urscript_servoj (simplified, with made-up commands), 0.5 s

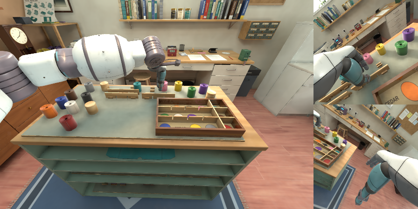R joints 36 81 48 116 88 -103 20, 511 -557 336, 0 0 -100, 100 0 0, 119, tips 21 -14 152, 30 130 154, 6 130 155. L joints 129 33 -89 99 56 -74 68, 860 26 105, 7 -1 -100, -100 4 -7, 18, tips 21 -39 153, 29 -77 155, 5 -77 154. Torso joints 288. Base. Head 4 38. Camera 262 6 431, 79 6 -61, 7 -100 0
right: servoj([0.6232, 1.4167, 0.8457, 2.0212, 1.5425, -1.7974, 0.3420])
right: rq_move(0)
right: set_thumb([0.021, -0.014, 0.152])
right: set_index([0.030, 0.130, 0.154])
right: set_middle([0.006, 0.130, 0.155])
left: servoj([2.2497, 0.5772, -1.5520, 1.7267, 0.9720, -1.2997, 1.1886])
left: rq_move(216)
left: set_thumb([0.021, -0.039, 0.153])
left: set_index([0.029, -0.077, 0.155])
left: set_middle([0.005, -0.077, 0.154])
set_torso([0.288])
set_base([0.000, 0.000, 0.0000])
set_head([0.0699, 0.6567])

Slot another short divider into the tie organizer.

left: servoj([2.2357, 0.5751, -1.5606, 1.7158, 0.9312, -1.3342, 1.2534])
left: set_thumb([0.022, -0.038, 0.153])
set_base([0.000, 0.000, -0.0001])
set_head([0.0669, 0.6568])
